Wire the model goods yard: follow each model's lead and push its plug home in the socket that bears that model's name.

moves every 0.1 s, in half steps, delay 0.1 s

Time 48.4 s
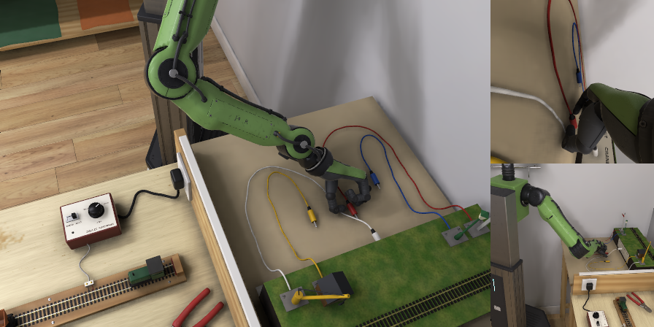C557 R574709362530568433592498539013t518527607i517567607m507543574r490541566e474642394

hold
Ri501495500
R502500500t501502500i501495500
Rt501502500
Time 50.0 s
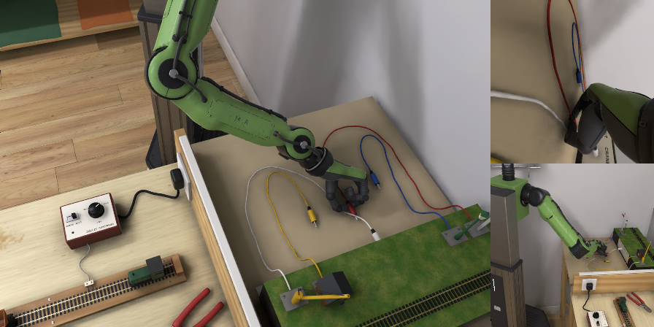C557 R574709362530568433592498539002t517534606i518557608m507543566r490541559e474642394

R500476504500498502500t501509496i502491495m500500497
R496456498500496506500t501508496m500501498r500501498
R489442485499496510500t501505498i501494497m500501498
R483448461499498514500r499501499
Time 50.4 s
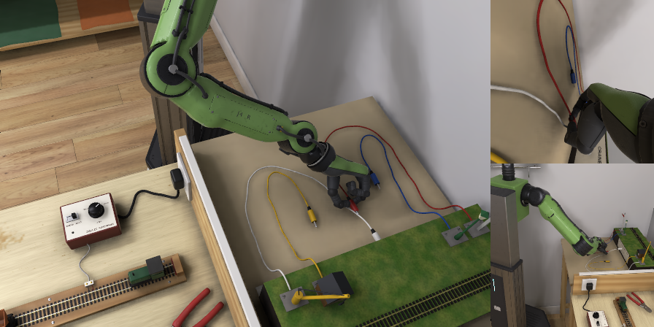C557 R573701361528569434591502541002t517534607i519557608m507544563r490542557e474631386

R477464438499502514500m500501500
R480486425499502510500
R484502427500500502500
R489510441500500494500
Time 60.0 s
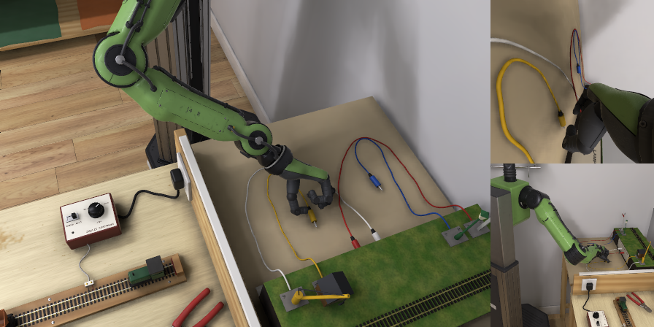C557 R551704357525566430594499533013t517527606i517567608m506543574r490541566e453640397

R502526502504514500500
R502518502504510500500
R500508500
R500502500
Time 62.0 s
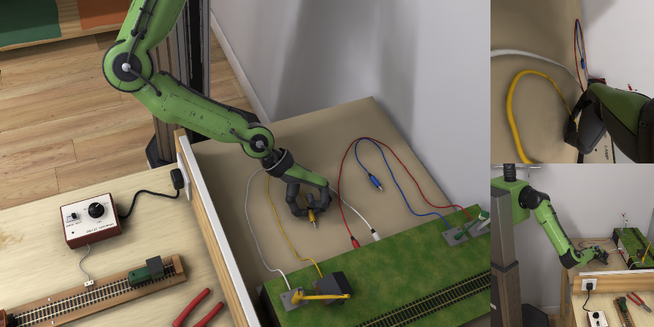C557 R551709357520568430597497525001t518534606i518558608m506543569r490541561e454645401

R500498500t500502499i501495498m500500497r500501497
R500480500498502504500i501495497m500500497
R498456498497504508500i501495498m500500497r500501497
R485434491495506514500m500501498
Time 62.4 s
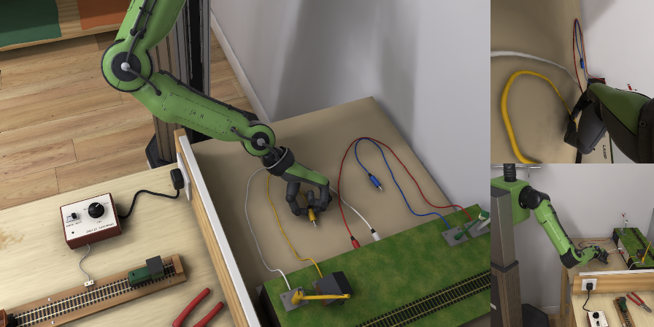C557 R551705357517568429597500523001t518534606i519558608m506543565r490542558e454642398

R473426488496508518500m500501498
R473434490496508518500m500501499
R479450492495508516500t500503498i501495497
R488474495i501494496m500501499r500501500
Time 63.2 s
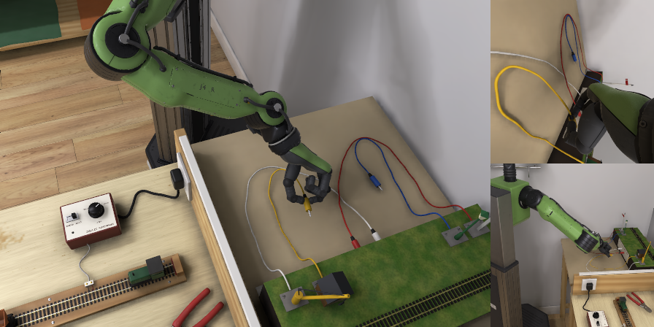C557 R545691354503567426597515517002t518534606i519558608m506545563r490543556e456618383

hold
B500500502
B500500513
B500500531
R502498502 B500500550
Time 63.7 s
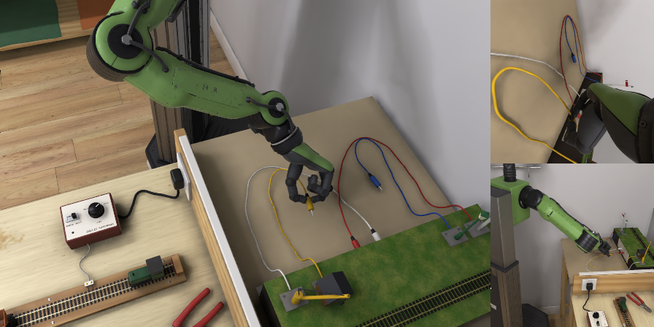C557 R550691356506567426597515521002t518534606i519558608m506545564r490543556e460618382

R504498504 B500500562
B500500567
B500500566
R500500500 B500500558
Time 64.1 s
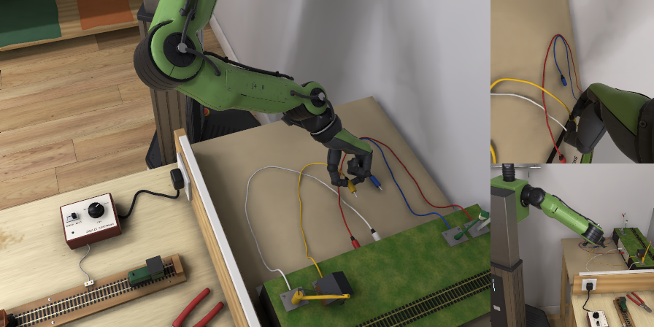C557 R576690370519567428591515538002t518534606i519558608m506545564r490543556e482618379

B500500545
B500500527
hold
R498500498
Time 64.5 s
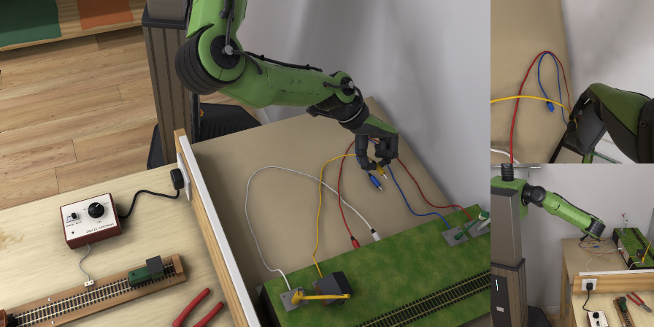C557 R587691378525567430588515546002t518534606i519558608m506545564r490543556e493618379

hold
hold
hold
R505504484502502498500
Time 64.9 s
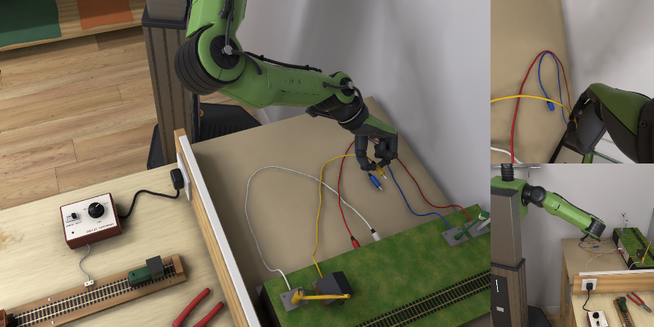C557 R587691378525567430588515546002t518534606i519558608m506545564r490543556e493618379

R507510463504504496500
R511518435505506494500
R513522417507508491500
R516526406509508485500
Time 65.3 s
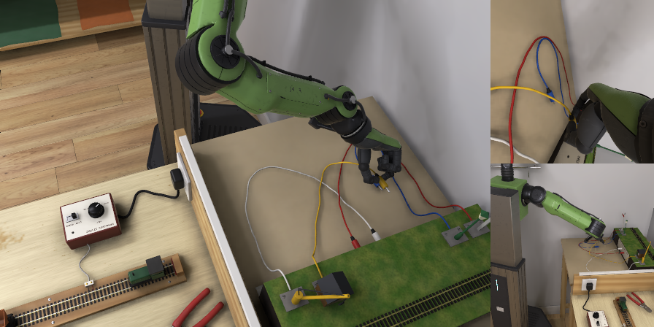C557 R589694366525568431590510542002t518534606i519558608m506545564r490543556e493619379

R517528410510506481500t500503498i500495498
R514524433509504483500t500502498
R511518459505502488500t500503498m500500499
R508510481t500504497i501493496
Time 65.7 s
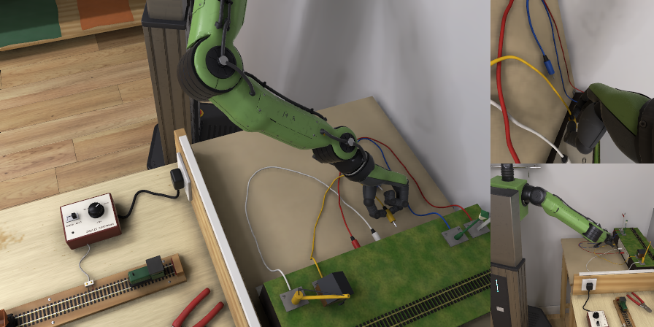C557 R591699352530570435592497540002t518534606i518558608m506545564r490543556e493627382

R503504494500500496500t500502499i501496498e502514504
hold
R500498502
Rm500500501
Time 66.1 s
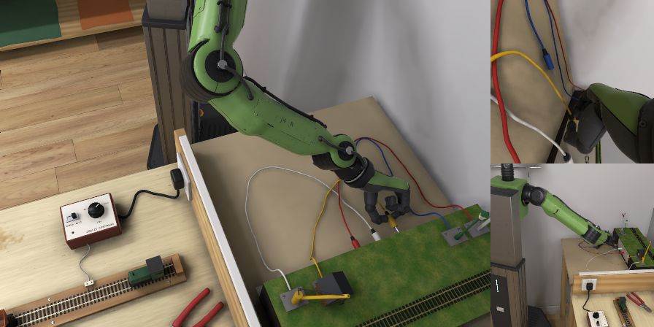C557 R592699351532569435592496540002t518534606i519558608m506545563r490543556e493629383

hold
hold
R503498494500502498500
R505496486502502496500
R507496483502502496500
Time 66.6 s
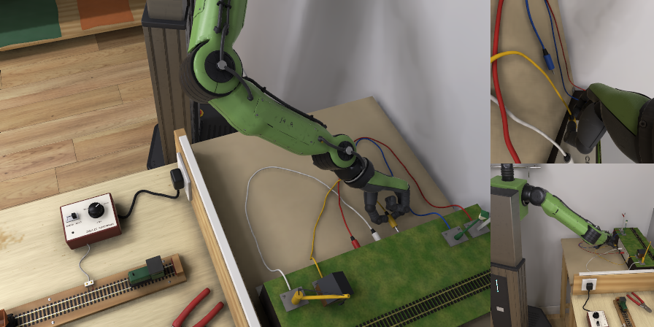C557 R592699350532569435592495539002t518534606i519558608m506545564r490543556e493629383

R505498486502500496500
R505500488502500496500
R505500490502500496500
R503500492502500496500
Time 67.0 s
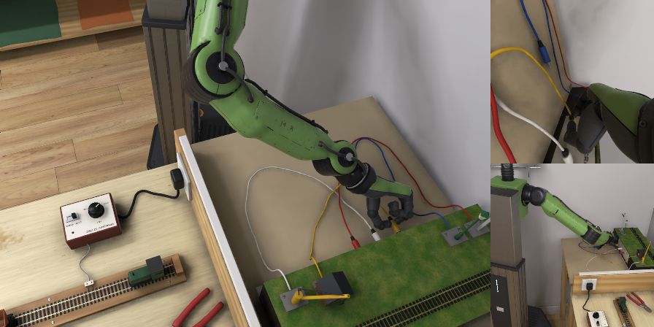C557 R593699347534569436592491539002t519534606i519557608m506545564r490543556e494630384

Rt499503498i501495498
Rt499504497i501494497m500500499
Rt499505497i501493497
Rt499507496i501492496
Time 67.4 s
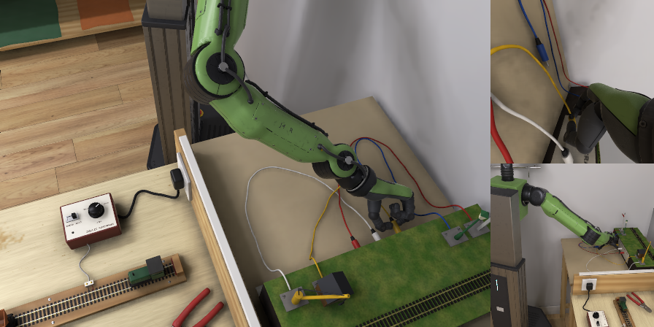C557 R594699347535569436592490539002t519534606i519557608m506545563r490543556e494631384

R500500496t500513493i502486492m500499501r500499501
R501500494t501519488i504480487
R501500494i504480486
R501498494500500498500t501521487i503479486m500501499r500501499
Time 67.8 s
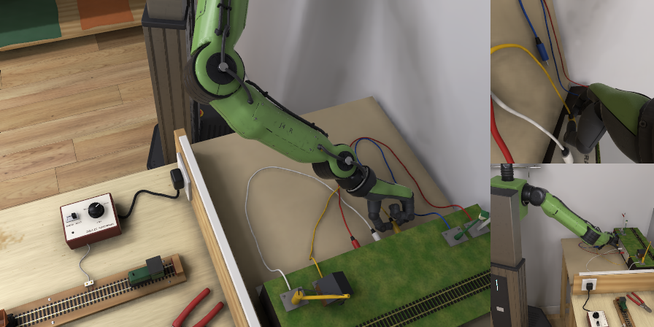C557 R594699347535568436592490539002t519534606i520557608m506544564r490542557e494631384

R501500490
R499500490t502522486
R499500488500500498500
R499500486
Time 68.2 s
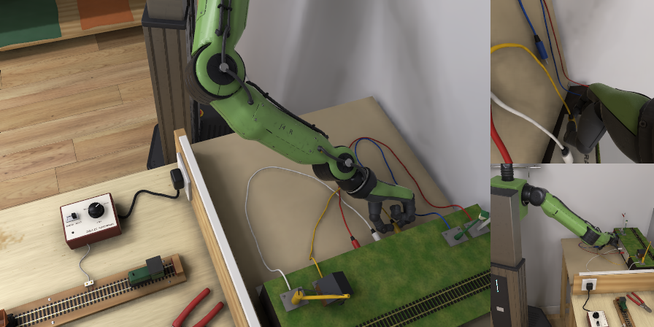C557 R594699346536568436591489539002t519534607i519557608m506545563r490544556e495632384

R499500484
R499500482502500498500
R498502480
R500502480500502498500
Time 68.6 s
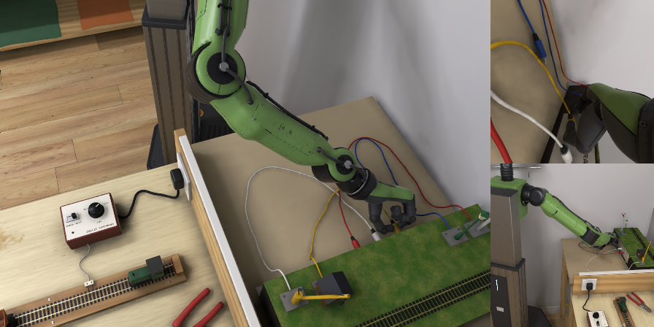C557 R594698345537568437591486539002t520534606i519557608m506545563r490544556e495632384

R500504482500502498500
R499504484
hold
R497504486
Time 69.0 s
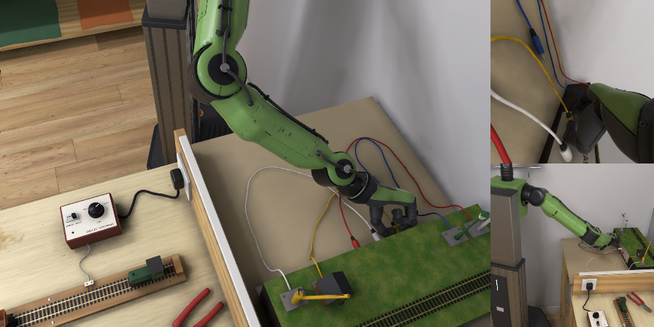C557 R595698344538568438591485539002t520534606i518557608m506545563r490544556e495632385

hold
hold
R500502494t500514492i503486492
R502500498500500502500t500502499i501497499
R502500500t500499500i500501500
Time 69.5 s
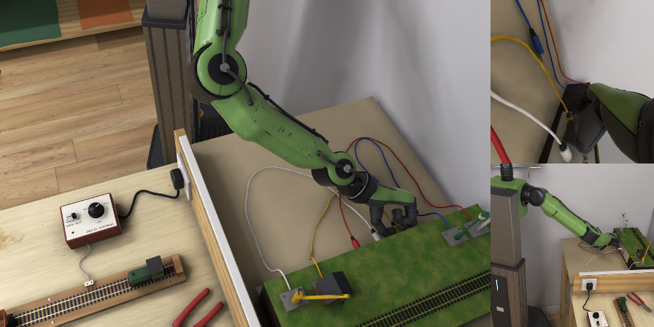C557 R595698344538568437591485539002t520534606i518557608m506545563r490544556e495632384

Rt500497500i500503500
Rt500496500i499504500
Rt500494501i499508500m500499502r500499501
R500498502t498491502i499508499m500499505r500499505
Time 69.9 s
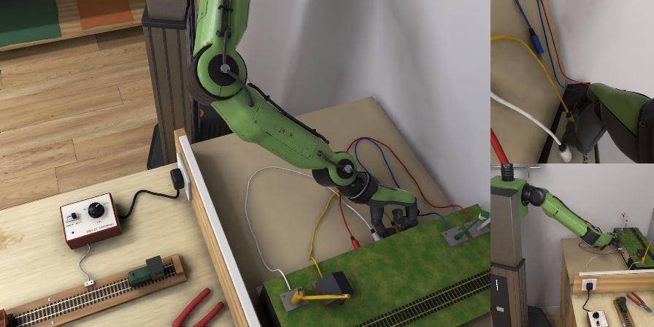C557 R595698344538568437591485539007t520531606i518561608m506545563r490543556e495632384

Rt497491502m500500506r500499505
Rt497492501i500502500m500500506r500499505
R496502496t497493499m500500506r500499505
R496494494m500499505r500499504e500494500
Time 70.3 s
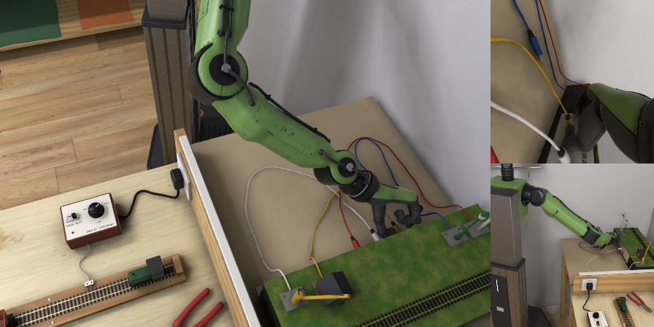C557 R596698344538568438591485539014t518527606i518567608m506544571r490542562e496632384

R496480494t498494500r500499503e500478500
R496462496t498494500r500499502e500460498
R496448500t500499500m500500501e500446496
R498440502t501505499e500438494
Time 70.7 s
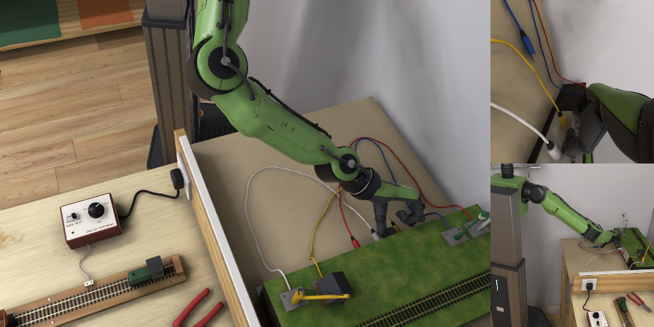C557 R595691343538568438591486539019t515521606i518567608m506544574r490540566e495624384

R500446504t502506499e500444496
R500450504t501505500e500452500
R500460502e500462504
R500472500t500501502e501476508
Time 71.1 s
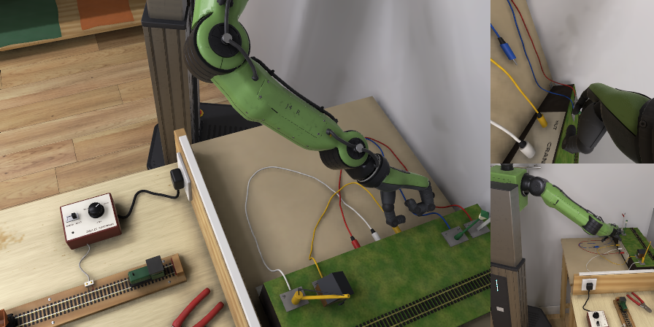C557 R595680344538569438591486539013t517527605i518567608m506544574r490540566e495614384

Rt500500501
hold
hold
R500498498
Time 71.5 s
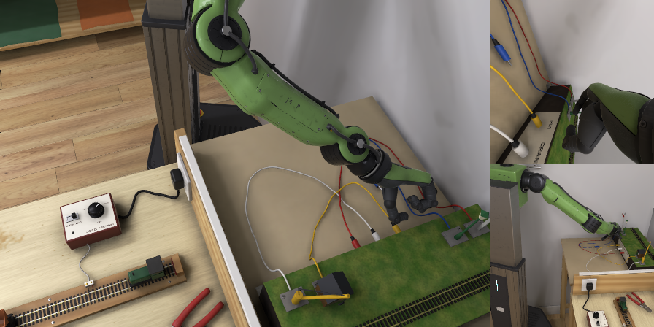C557 R595679344538568438591485539013t517527606i518567608m506544574r490540566e495613384

hold
R497502510500500502500
R495510531498496504500
R493520555499492508500
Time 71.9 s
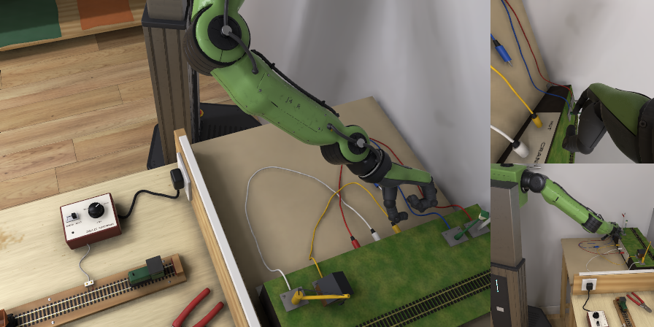C557 R595680346537569438591487540013t517527606i518567608m506544574r490540566e495613384

R491530579497492508500
R490538597497492508500
R489550609497490506500
R489556609496490504500
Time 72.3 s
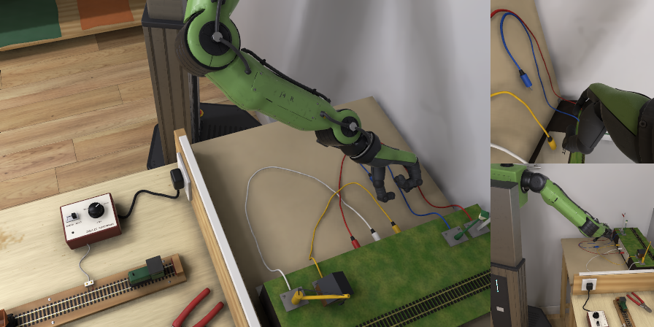C557 R593688364537569438589493546013t517527606i518567608m506544574r490540566e490620389

R492558597496492502500
R494554575496494502500
R494548549496496502500
R496536524
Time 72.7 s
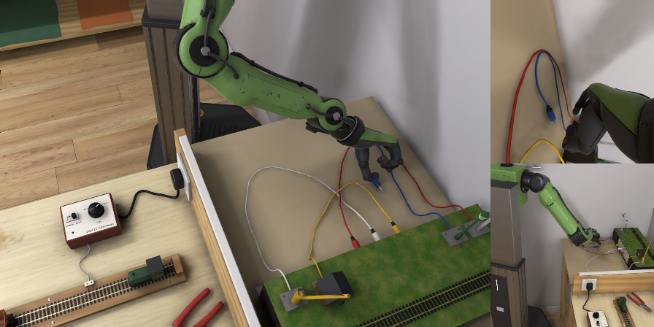C557 R592699380539568438587496550013t517527606i518567608m506544574r490540566e487634402

R497518510
hold
hold
hold
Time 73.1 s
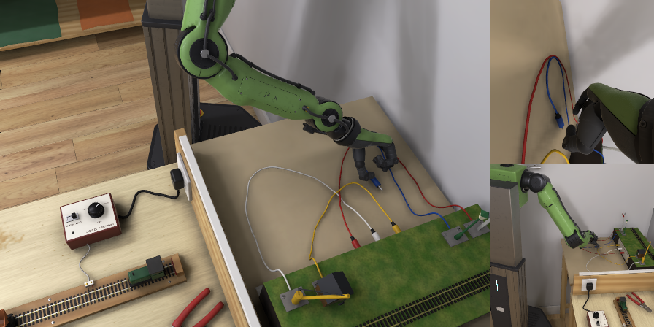C557 R591702381539568438586496550013t517527606i518567608m506544574r490540566e487636404

R498510498498502502500
R498520498
R498528500498504502500
R498528500498504502500
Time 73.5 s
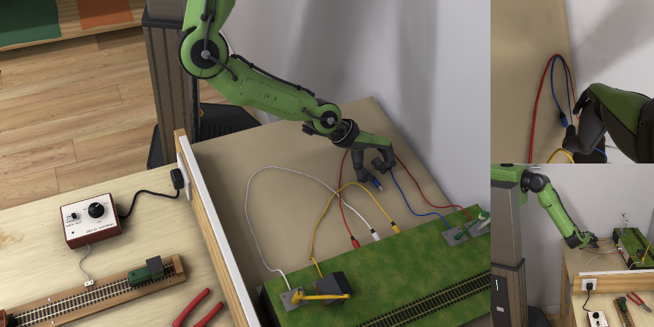C557 R591705381537568437587498549013t517527606i518567608m506544574r490540566e488638406

R498524502
R500516500498502502500
R500508502
hold
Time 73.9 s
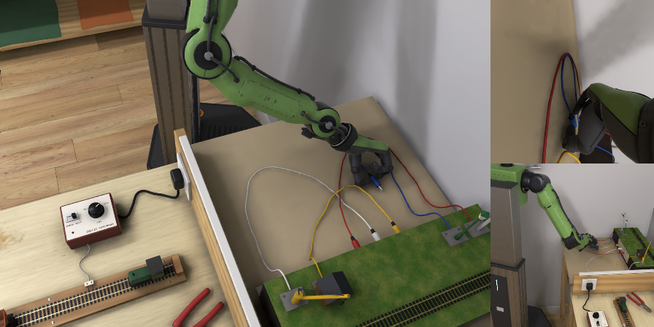C557 R591709381535568436588500548013t517527606i518567608m506544574r490540566e490640409

hold
Rt500504500i500495500
Rt500505500
Ri500495500
Ri501495500
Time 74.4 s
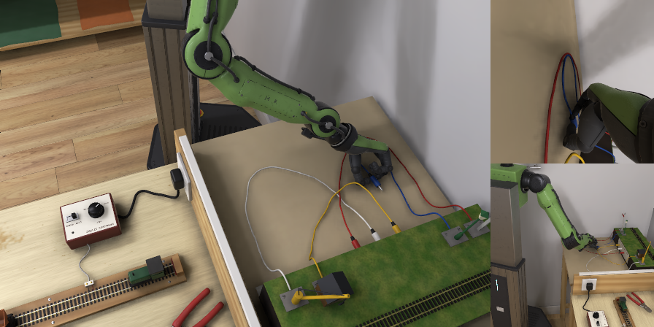C557 R591709381535568436588500548007t517531607i518562608m506544574r490540566e490640409

Rt501502500i501495500
Ri501494500
Rt500503500i500494500
Rt500499499i500499499
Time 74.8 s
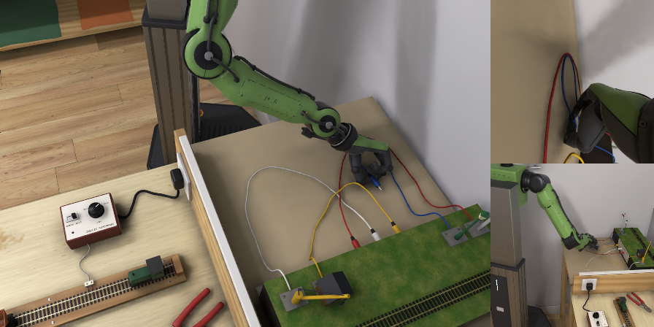C557 R591709381535568436588500548003t518533607i518557609m506544574r490540566e490640409

Rt500503498i500497497m500500499r500500499
R500502498t501507496i502494495m500500497r500500497
Rt501506497i501494497
Rt500502499i500497499m500500497r500500497
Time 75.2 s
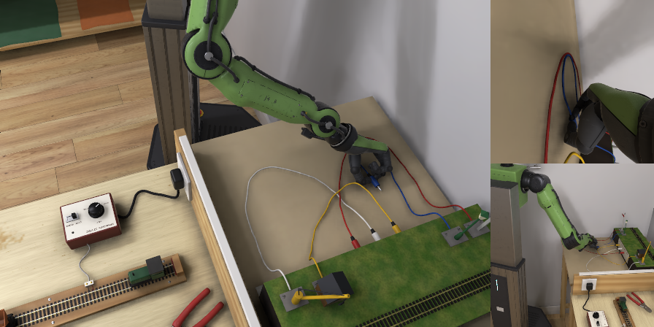C557 R591709381535568436588500548002t518534606i519557607m506544572r490540564e489640409

Rt500503498i500496498m500500497r500500497
Rt500502499m500500497
Rm500500497r500500497
R500498500t500503498i501495497m500500497r500501497
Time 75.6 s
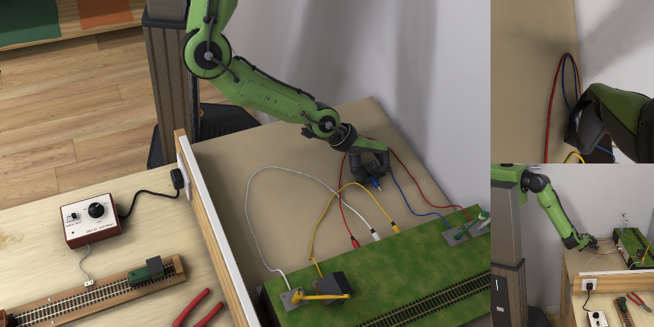C557 R591709381535568436588500548002t518534606i518558608m506544568r490540560e489640409

R496486494500500502500t500502499i501496498m500500497
R489472487498500504500m500500497r500501498
R476462472497500506500r500501498
R462460457497500510500t500504498i501495498m500501498
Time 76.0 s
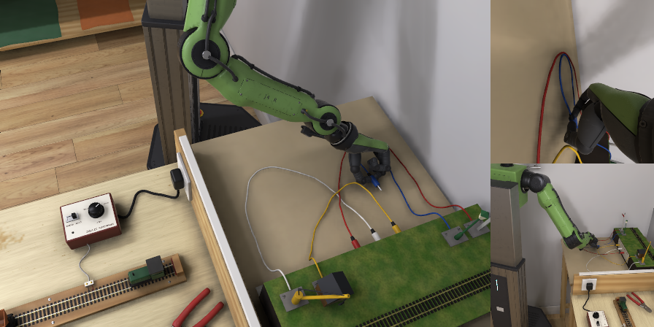C557 R588704378533568435588503547002t518534606i519558608m506544565r490542557e487635403

R451462444497502512500
R445468436495502516500
R442474433494504519500
R442478433494504519500
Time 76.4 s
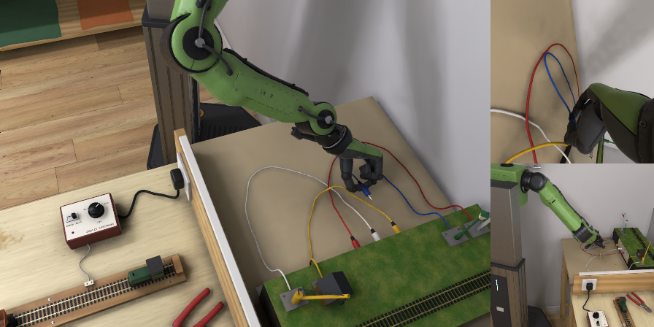C557 R577697366525569432588514546002t518534606i519557608m506545564r490542557e484619390

R442484431494506521500
R442488429494506519500
R442494427494506519500
R444500426493506515500
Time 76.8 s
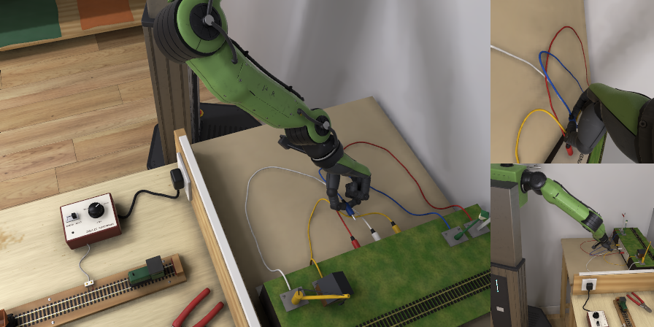C557 R565695351513569429587527542002t518534606i519557608m506545564r490542557e486603381

R452508432495504508500
R463514439496504502500
R476518454494502499500
R490520471494502497500
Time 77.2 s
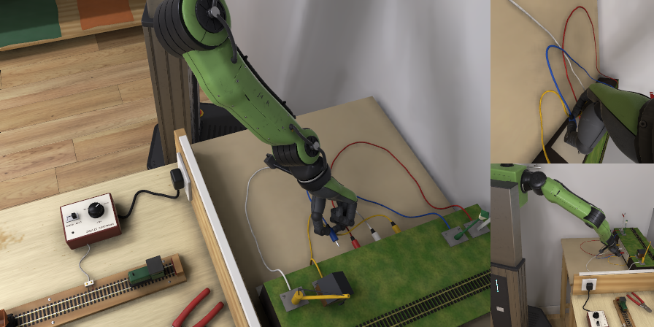C557 R557698338509567426587531539002t518534606i519557608m506545564r490542557e486603381

R499512488496502496500
hold
R500500500
hold
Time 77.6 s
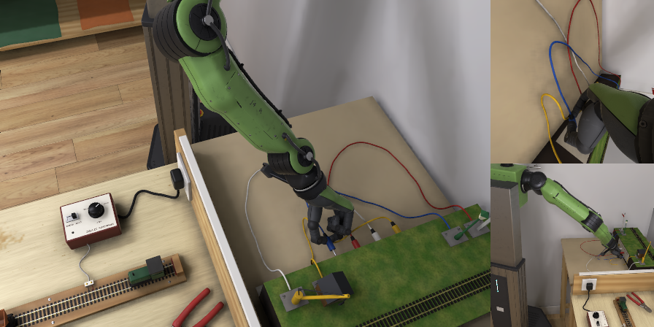C557 R556699337509566425587531538002t518534606i519557608m506545564r490542557e485607383

R500500500502500498500
R503500494504500496500
R507498487505500492500
R507498485505500492500
R507500487503500492500
